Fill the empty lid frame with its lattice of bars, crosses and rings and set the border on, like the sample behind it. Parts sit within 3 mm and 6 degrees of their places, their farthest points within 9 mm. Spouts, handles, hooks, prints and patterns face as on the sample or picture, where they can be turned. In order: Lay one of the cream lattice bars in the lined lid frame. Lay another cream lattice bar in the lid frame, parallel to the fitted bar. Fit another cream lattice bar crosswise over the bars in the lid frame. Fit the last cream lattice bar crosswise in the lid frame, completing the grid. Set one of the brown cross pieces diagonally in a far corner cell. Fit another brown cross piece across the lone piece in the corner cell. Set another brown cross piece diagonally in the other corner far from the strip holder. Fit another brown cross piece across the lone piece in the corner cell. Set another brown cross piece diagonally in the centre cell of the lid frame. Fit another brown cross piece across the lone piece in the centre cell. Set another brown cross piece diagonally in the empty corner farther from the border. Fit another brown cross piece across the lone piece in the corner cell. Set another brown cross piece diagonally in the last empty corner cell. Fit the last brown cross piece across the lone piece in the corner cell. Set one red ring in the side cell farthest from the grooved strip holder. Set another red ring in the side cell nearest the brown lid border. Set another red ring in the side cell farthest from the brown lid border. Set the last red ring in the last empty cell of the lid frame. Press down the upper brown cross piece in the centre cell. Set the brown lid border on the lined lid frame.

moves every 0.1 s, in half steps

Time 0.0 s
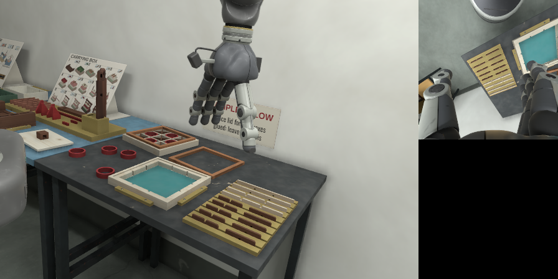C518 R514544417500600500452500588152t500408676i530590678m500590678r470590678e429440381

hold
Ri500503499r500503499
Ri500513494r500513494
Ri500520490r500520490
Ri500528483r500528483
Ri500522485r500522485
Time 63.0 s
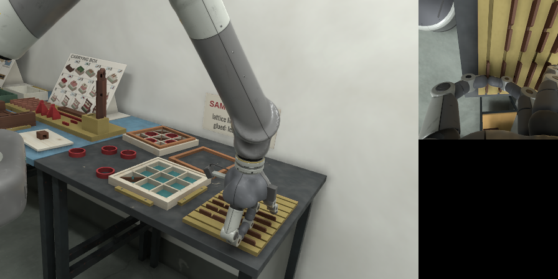C518 R530605408506599509552489585000t500487657i530621661m500509660r470623658e465460386

Rt500503499i500494505
Ri500493505r500492506
Ri500494504r500492506
R500500500t500502499i500495503m500497499r500492506
R498496500i500494504r500492505
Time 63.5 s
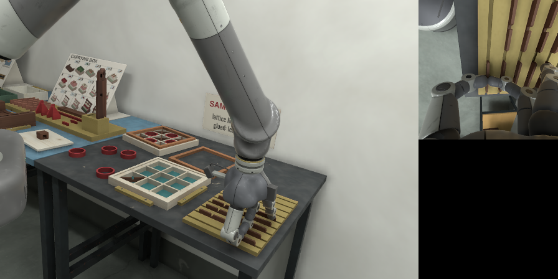C518 R530604408506599509552489585000t500487658i530612667m500508660r470611668e465460386

R496490503i500493504r500495503
R493482507500502500500
R481476516500506500500i500496502r500497502
R466472525500510502500m500496498
R448470538498516502500
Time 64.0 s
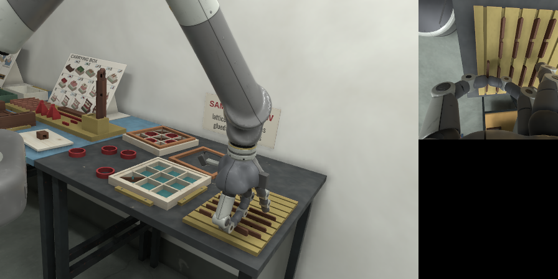C518 R525598413506599509557490582000t500487658i530605671m500508660r470605671e459456388

R434474551498522502500r500499500
R422484561498524500500
R413494567496526503500
R411500570496526503500
R411500570498526502500
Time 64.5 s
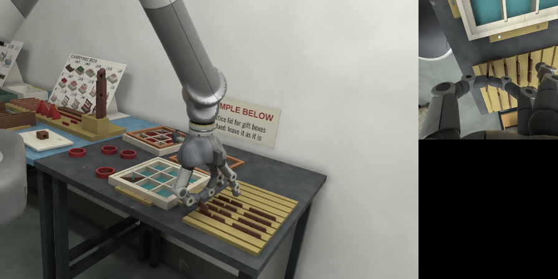C518 R502596430506600505575492566000t500487658i530605671m500508660r470604671e444449398

R409500568498526502500r500501500
R411500568498526502500
R411502570499528504500
R411500570499528504500
R411500568498526502500
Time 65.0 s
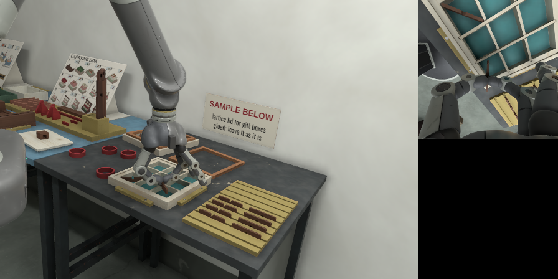C518 R480596447505600502588494546000t500487658i530605671m500508660r470605671e430447408

R411500568500526502500i500501500
R420500562500524502500
R433500553501520504500
R449506540501516504500
R462512527500512502500
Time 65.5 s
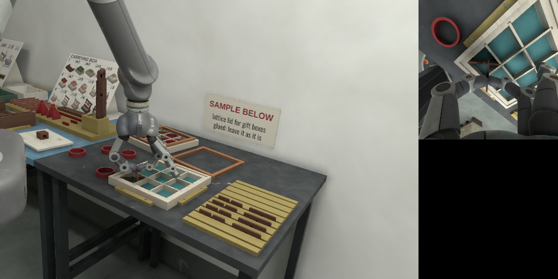C518 R459597463503600501596496526000t500487658i530606671m500508660r470605671e420448416

R477514517500508500500
R490512510
R497506505500502500500
hold
hold
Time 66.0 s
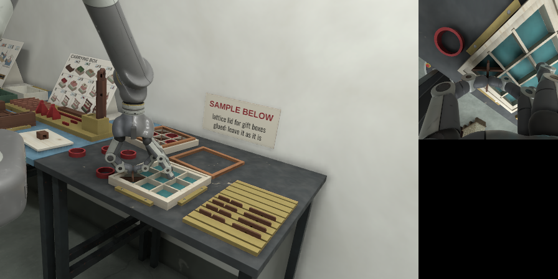C518 R456599465504600501597496523000t500487658i530606671m500508660r470605671e418449419

R499502506490500502500
R500504512480500502500
R500508512482500499500
R499508506489500498500
R498506502
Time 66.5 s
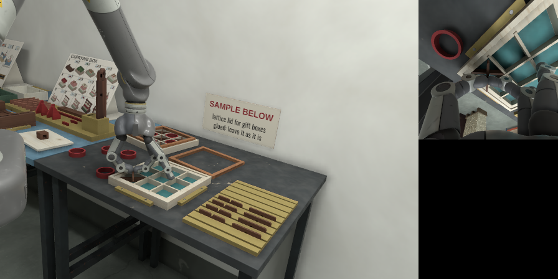C518 R456600467504599489597499523000t500487658i530606671m500508660r470605671e417453426

R498506502
R500506502504498499500
R500506500508498499500
R499508496511500496500
R499510496511500492500
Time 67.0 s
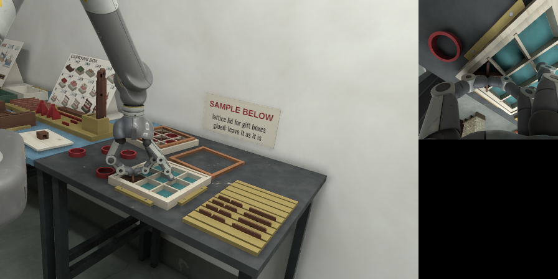C518 R456602467506600495597495523000t500487658i530606671m500508660r470605671e417453425

R500508498507500493500
R500506500505500493500
hold
R500502498
hold
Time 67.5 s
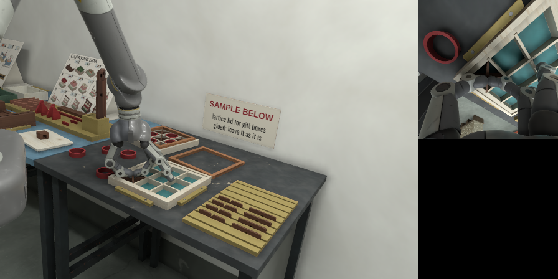C518 R456603467511599498597490523000t500487658i530606671m500508660r470605671e415452425

hold
hold
Rt500502499m500498499
R500496500t500501500m500499500
R500488500500494500500t500499500m500501500
R502480500500484500500t500497500i500501499m500503500r500501499
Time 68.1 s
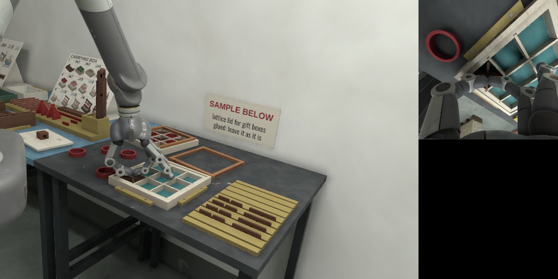C518 R456602467511599498596490525000t500487658i530606671m500508660r470605671e415452424

R500484498502452500500t500494500i500510493m500508500r500510493
R500494498502418502500t500495500i500514490r500514490
R500498498502402502500i500514490r500514490
R500500498502400502500i500510492r500510492
R500498500503404504500r500506495
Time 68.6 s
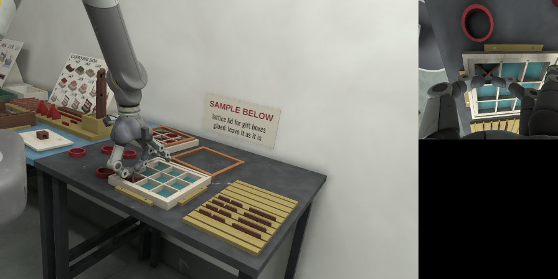C518 R456600467507599508547490588011t500482658i530622659m500516660r470621660e423448415

R502500500501406504500i500503497r500504497
R502502500495404505500
R500506502489406504500r500501499
R501514504490440502500
R500522500496478501500
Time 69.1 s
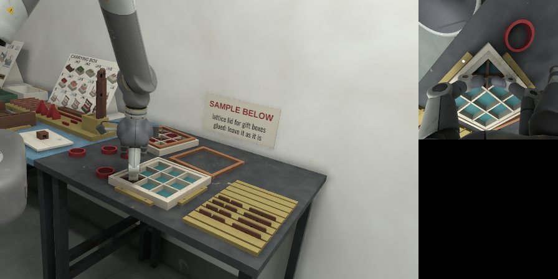C518 R456602467499600504477496597012t500481658i530624657m500516660r470624657e436451412

R498518500
R500514498
R500510500
hold
Rm500501501
R500508498t500498503
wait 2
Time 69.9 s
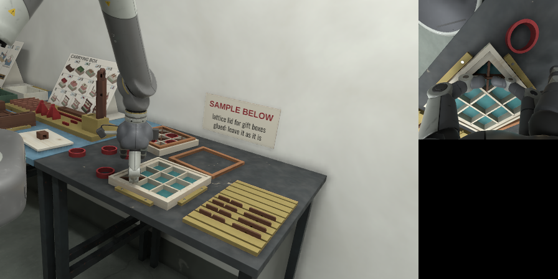C518 R456604467499600504476496597010t500482656i530624657m500516659r470624657e437452413

R498500500t500496504m500503501
R498490500t500495504
R500486498
R502486498t500498501
R504484497500502500500t500500499m500499500
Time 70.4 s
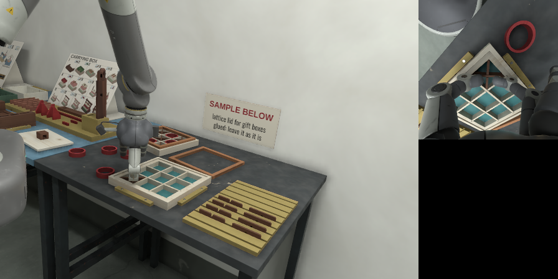C518 R456601467499600504477496597017t500478660i530624657m500519660r470624657e436451412

R507482495500504500500t500501498m500499500
R520480486502508500500
R536482475502514502500t500501499
R556488463502522502500
R572494452502528500500
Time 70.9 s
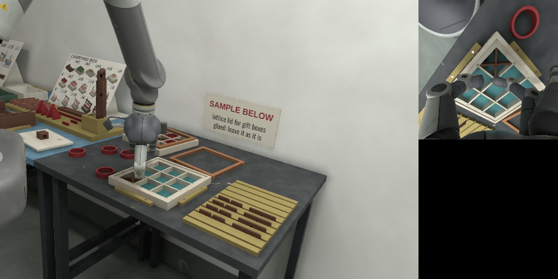C518 R464597462499600506488494599015t500479658i530624657m500518660r470625657e437449405

R585498443502532500500
R592500436502536500500e524502477
R596502435502536500500e524504477
R596500435502536500500e528508476
R595500433502536500500
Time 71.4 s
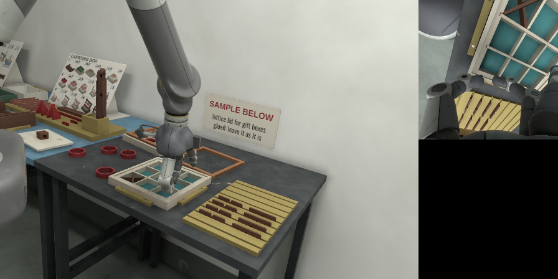C518 R489597445501600508521492598015t500479658i530624657m500518660r470625657e444449398

R594500436504536497500
R585510441502534498500
R574518449502528498500
R556522463502522498500
R542520472502516498500
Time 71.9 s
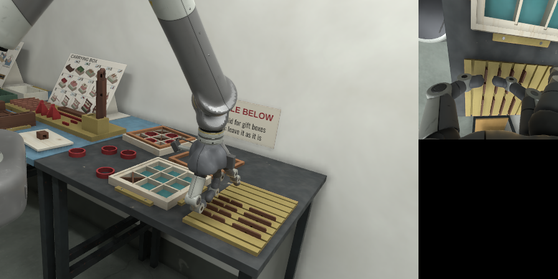C518 R511600430505599509548490587015t500479658i530624657m500518660r470625657e454454394

R523516483500510500500
R511510492
R504506497
R502502500500500498500
R500500500
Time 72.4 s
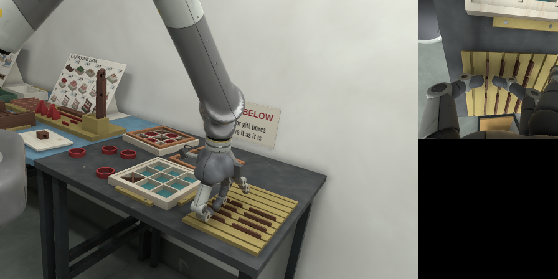C518 R514603428505599509552490585015t500479658i530624657m500518660r470625657e457456394

hold
Rt500504500m500496500
R500504500t500505500m500495500
R500510500500502500500m500495500
R500510500t500504500m500495500
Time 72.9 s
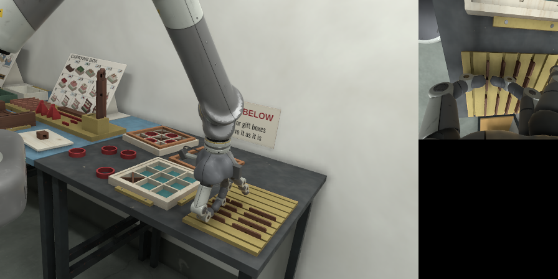C518 R514604428505599509552490585007t500483658i530624657m500514660r470625657e457456394

R502506500t500504500m500495500
R500504500t500504500m500495500
R500502500t500504500m500496500
Rt500504500
Rt500501499i500499501m500497498r500499501
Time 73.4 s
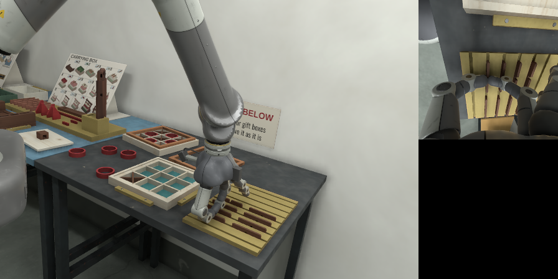C518 R514605428506599509553490584000t500487659i530624657m500509661r470625657e458457394

Rt500502497i500494505m500494496r500493506
Ri500493506
Rt500503498i500492506r500492506
R500498500t500503499i500492506m500496498r500492506
R500496500t500502499i500492506m500496499r500492506
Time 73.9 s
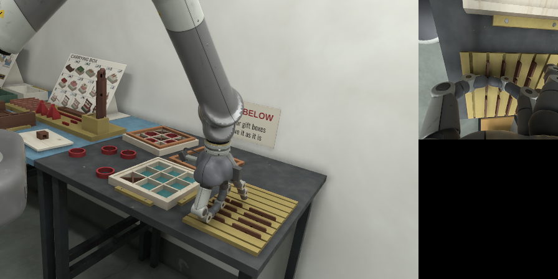C518 R514604428505599509553490584000t500487658i530615664m500508660r470615664e458457394

R498490502i500493505r500493505
R496482509500498500500i500496503r500496502
R488474521500492500500i500499501
R478470535500488500500r500501499
R467472551498482500500
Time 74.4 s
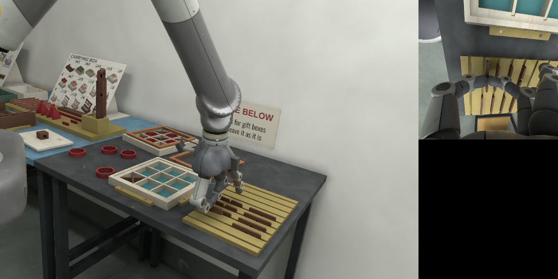C518 R511599432505599509548490587000t500487658i530610668m500508661r470609668e454454395

R460474569498476500500i500500499
R452484580498472500500i500501499
R445494588496470501500i500501499
R442500592496468503500
R444502592498468502500
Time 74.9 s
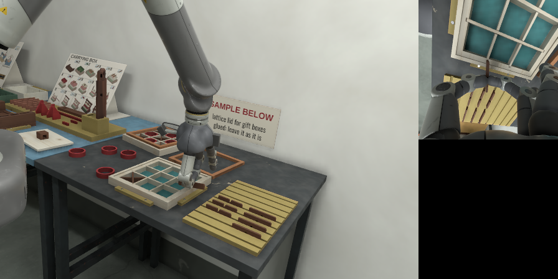C518 R498595454502600507523493597000t500487658i530610668m500508661r470610668e448453403

R446500592498470500500
R444500590498470500500
R442500592498468500500
R446500590498468500500
R450498581498472500500
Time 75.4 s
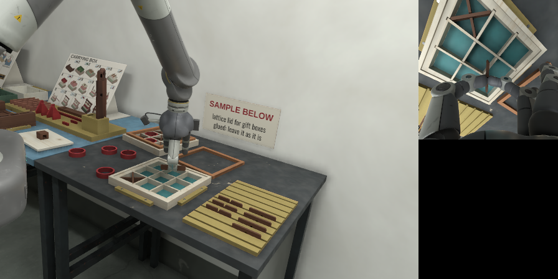C518 R482595479500600505493495600000t500487658i530611668m500508661r470610668e445458415

R456502569500476500500
R468506555500482500500
R477512539500488500500
R484514523500492500500
R492512512
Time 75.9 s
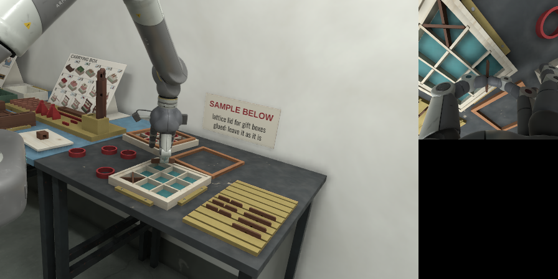C518 R474598493499600503478497597000t500487658i530611668m500508661r470610668e445462423

R499506504502498500500
hold
hold
hold
R493502497508500499500
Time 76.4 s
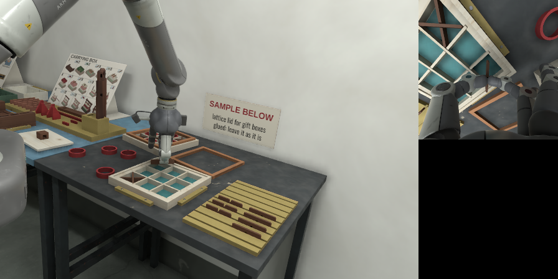C518 R473599493499600504477496597000t500487658i530611668m500508661r470610668e445463424

R489504496513500495500
R489504496511500492500
R494504499507500493500
R496506501
R498506498500500500500
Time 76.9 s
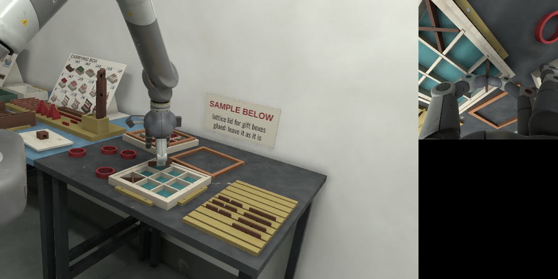C518 R471600493504599512476489597000t500487658i530611668m500508661r470610668e442460422

R498506498499500504500
R500506500498500509500
R504508501498500509500
R504510499497500507500
R500508502499500504500
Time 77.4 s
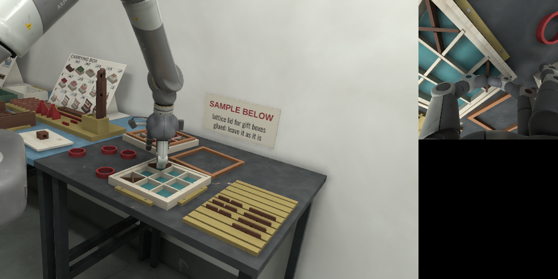C518 R472602493499599510477490597000t500487658i530611668m500508661r470610668e446463422

R500508500501500504500
R502504498500500502500
hold
hold
hold
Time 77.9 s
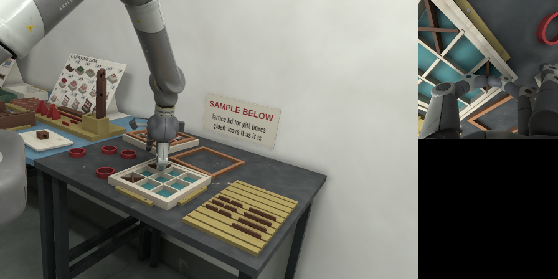C518 R471603493497599510477490597000t500487658i530611668m500508661r470610668e448464422

R500500500t500502499i500504497m500499498r500505497
Rt500501500i500509494m500501499r500509494
Rt500496500i500511492m500505500r500511492
Rt500494500i500508493m500508500r500509493
Ri500504496r500506495
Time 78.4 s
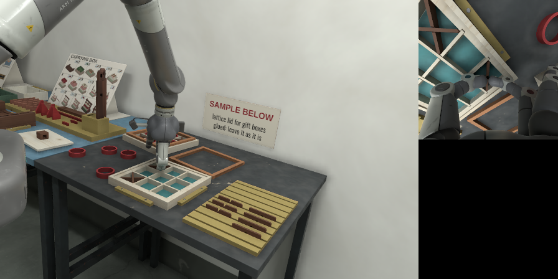C518 R471603493497599510477490597002t500486658i530621661m500511660r470619661e447464422

Ri500505496
Ri500505496r500502498
hold
R500498500i500503497
R500494500
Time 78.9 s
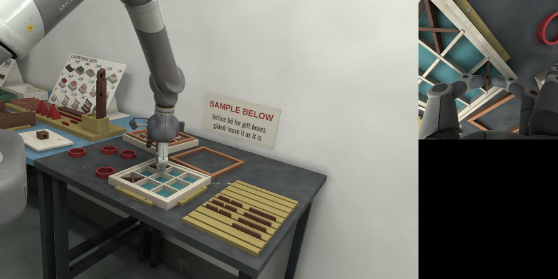C518 R471603493497599510477490597011t500481658i530623658m500516660r470624657e447463422

R500490500
R504484497i500501499
R506482491500502500500
R516480479500506500500
R528482464500510500500
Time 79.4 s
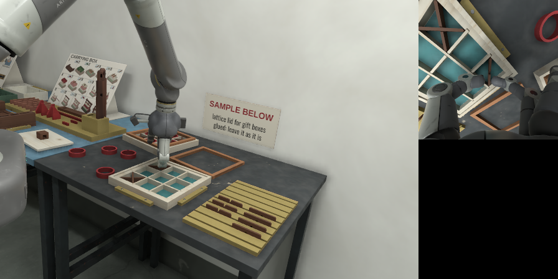C518 R473599492497599510478490597012t500481658i530624657m500516660r470624657e447461419

R543486445500516500500
R556490430500520500500
R568494416500524500500
R574498409500526500500
R576500406500528500500
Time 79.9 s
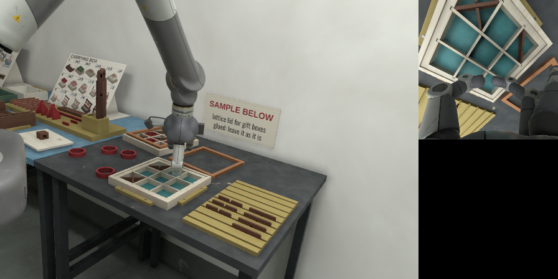C518 R487596474499599511496489599012t500481658i530624657m500516660r470624657e450456408

R576500404498528500500
R576500406498526500500
R576500406500526500500
R576500406500526500500e516500468
R576500406500526498500e517502472
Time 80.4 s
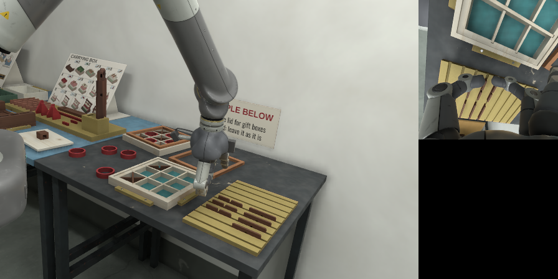C518 R510596445502599511524489596012t500481658i530624657m500516660r470624657e455456397

R576500406498528498500
R576502406498528500500
R568508416500524500500
R558516428500520498500
R545520445500516498500
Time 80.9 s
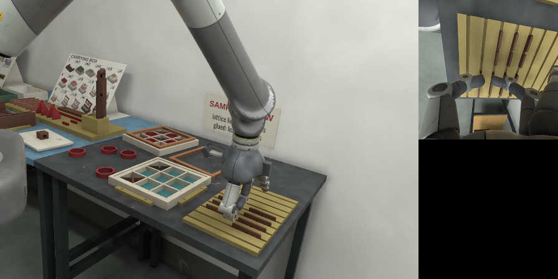C518 R530598421505599509546490588012t500481658i530624657m500516660r470624657e463459389

R531520460500512500500
R520516476500506500500
R510512488500504498500
R503508495
hold
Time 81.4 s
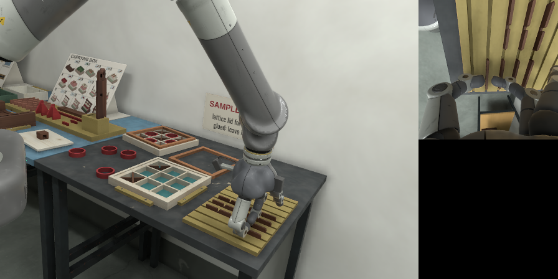C518 R535602415506599509552489585012t500481658i530624657m500516660r470624657e467462387

hold
hold
R498504502t500505500m500495500
R498510502
R498510502t500505500m500495500
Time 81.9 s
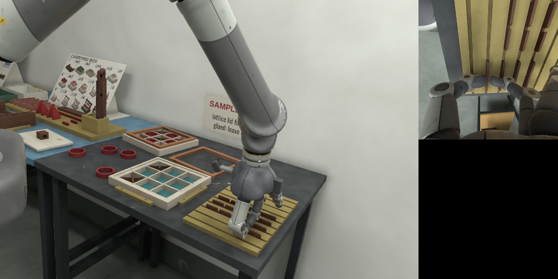C518 R535604415506599509552489585004t500485658i530624657m500512660r470624657e467462387

R498508500t500504500m500495500
Rt500504500m500495500
Rt500504500m500496500
Rt500500499m500498499
Rt500501498i500495504m500496497r500495504
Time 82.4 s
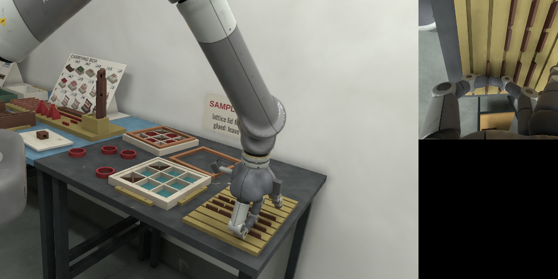C518 R535604415506599509552489585000t500487658i530624657m500509661r470624657e467463387

Ri500493506m500495497r500493506
Rt500503498i500492506m500495497r500492506
Rt500503499i500492506m500496498r500492506
R500500500i500492506r500492506
R500496500i500492505r500492505
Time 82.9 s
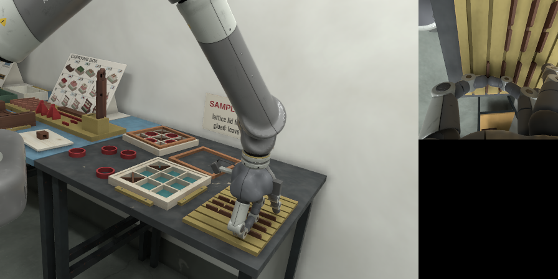C518 R535604415506599509552489585000t500487658i530612666m500509660r470612666e467463387

R498488502t500502499i500492505r500492505
R494482509498502500500i500492505r500492505
R484476521498506500500i500495503m500496499r500495503
R472472534500510500500
R457470551498516502500
